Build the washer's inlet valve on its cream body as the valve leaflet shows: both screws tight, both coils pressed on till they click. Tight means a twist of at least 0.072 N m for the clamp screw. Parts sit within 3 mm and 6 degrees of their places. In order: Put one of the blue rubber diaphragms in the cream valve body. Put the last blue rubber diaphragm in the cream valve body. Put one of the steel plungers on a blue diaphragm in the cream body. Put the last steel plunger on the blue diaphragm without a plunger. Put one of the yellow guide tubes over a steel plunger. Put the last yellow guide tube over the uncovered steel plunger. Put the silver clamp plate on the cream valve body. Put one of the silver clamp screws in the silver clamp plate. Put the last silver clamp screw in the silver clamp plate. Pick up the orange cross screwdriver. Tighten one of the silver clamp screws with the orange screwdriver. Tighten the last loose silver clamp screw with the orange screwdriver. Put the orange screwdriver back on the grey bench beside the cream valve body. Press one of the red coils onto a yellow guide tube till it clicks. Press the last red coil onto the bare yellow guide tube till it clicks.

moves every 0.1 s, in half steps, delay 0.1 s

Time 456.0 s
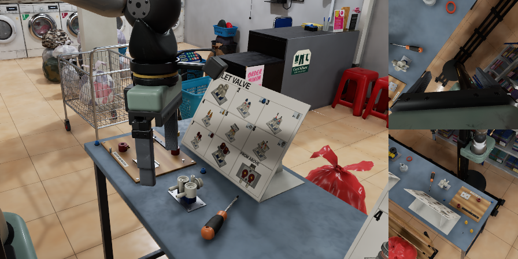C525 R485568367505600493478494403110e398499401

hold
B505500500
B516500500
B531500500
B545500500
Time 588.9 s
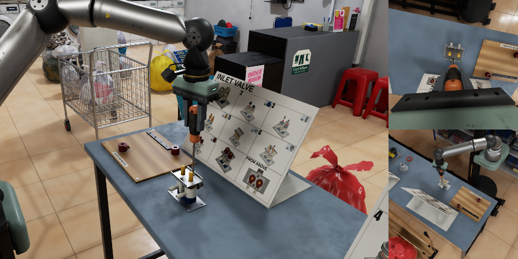C525 R499592452500600500440500580031e410527470

R501504504500612500500
R503504503500612500500e507532532
R503504503500612500500
R503504503499612499500
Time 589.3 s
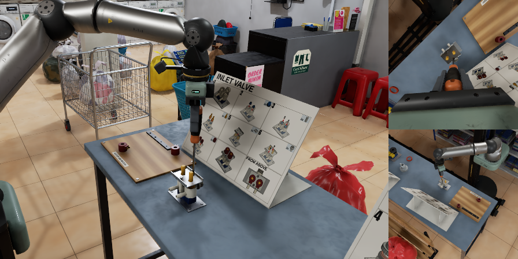C525 R499592453499600501522499598031e412533476

R501504501499612499500e507532529
R503504500499612499500
R503504500499612499500e508534525
R503504500499612499500
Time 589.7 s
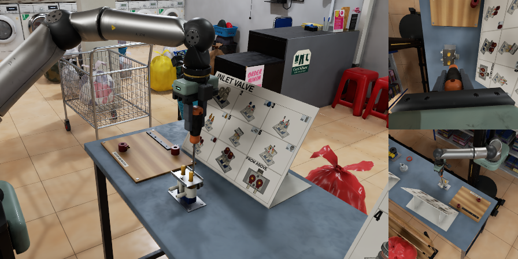C525 R499592453499600501588500548031e414539481

R503504500497612500500
R501504499497612500500e507534520
R501504499499612499500
R500504500497602500500e507532517
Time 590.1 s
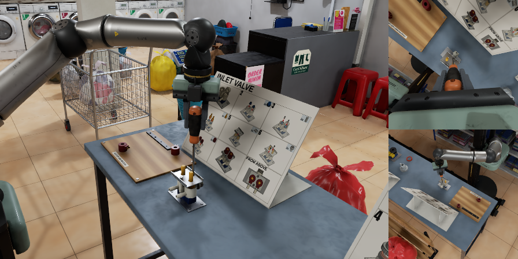C525 R499592453500600501594501465031e416546484

R500504500497590500500
R500504500497578500500
R499504499499568501500e505522509
R499504499499552501500
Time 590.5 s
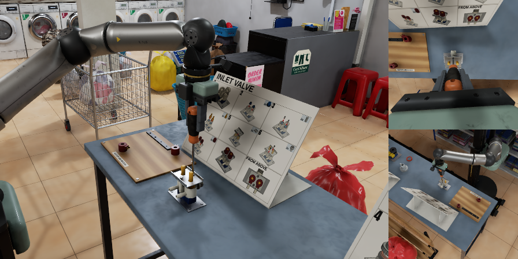C525 R499592453500600501553501416031e417550486

R500504500499538501500
R500504500499522501500
hold
R499504499
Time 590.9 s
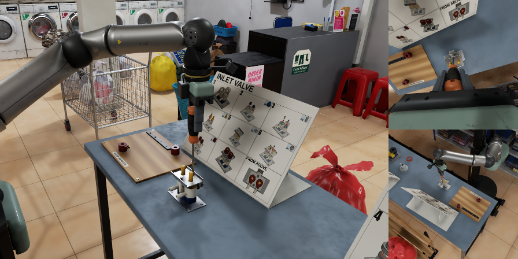C525 R499592453500600501533501406031e417551486

hold
hold
R500500500499494501500
R500496500499480501500
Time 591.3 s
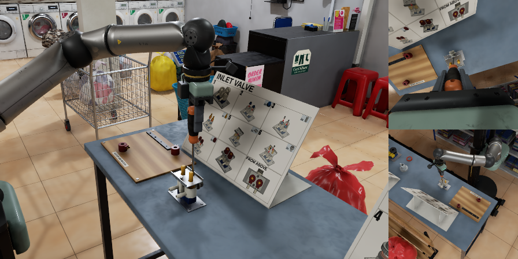C525 R499592453500600501533501406031e417551486

R500486500500442500500e495484494
R499480499500406500500e494476490
R499486501500392500500e489470488
R499494501500390500500e488470487
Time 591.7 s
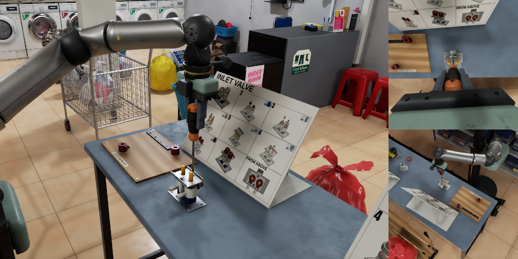C525 R499589453500600500576500435031e416546484

R497498500501390499500
R497500500501390499500e488470487
R495500497500388500500
R490500495500388500500
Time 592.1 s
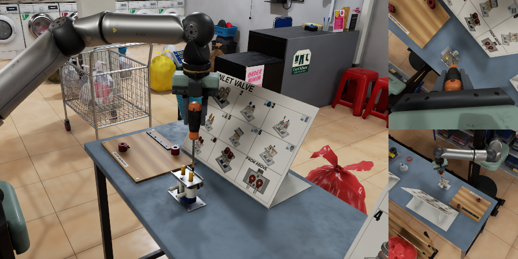C525 R499589453500600501600500504031e414541482

R486498491500390500500e481466485
R486498491500390500500e481468485
R485500492500388500500e480464478
R484500488500388500500e479462473
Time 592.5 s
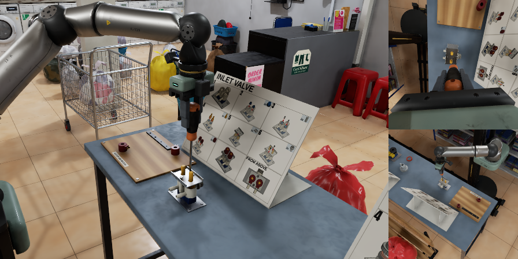C525 R496589451500600500553500585031e409531476

R485498489500390500500e482462471
R486498491500390500500e482462468
R488500492500390500500e484464466
R491500492500388500500e487466464
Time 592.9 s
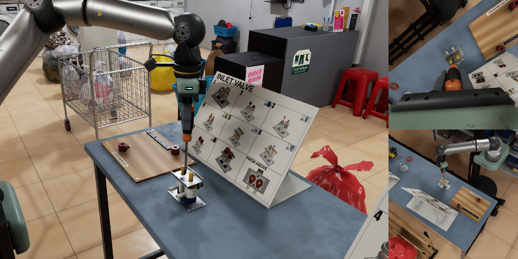C525 R493589448500600500470500595031e405523469

R495500494500388500500e489470464
R496502496501390499500e492476464
R499502499501388499500
R499500499500390500500
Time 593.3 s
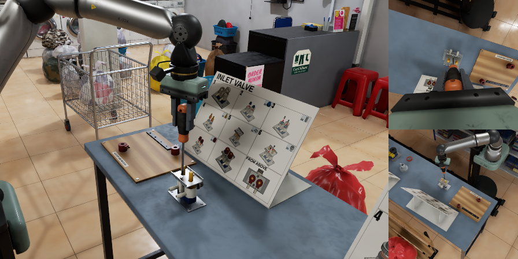C525 R491589447500600500413500549031e403518463

R500498500500390500500
R500500500500388500500e499486472
R501500499501388499500
R500500500501398499500
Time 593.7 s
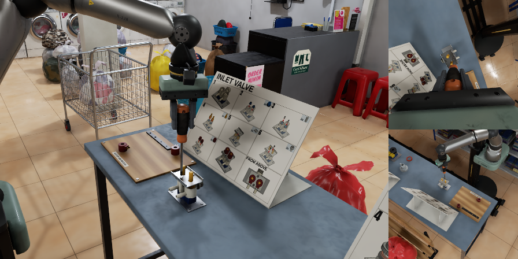C525 R491589447500600500410500456031e403513454

R500498500500438500500
R501498501500478500500
hold
hold
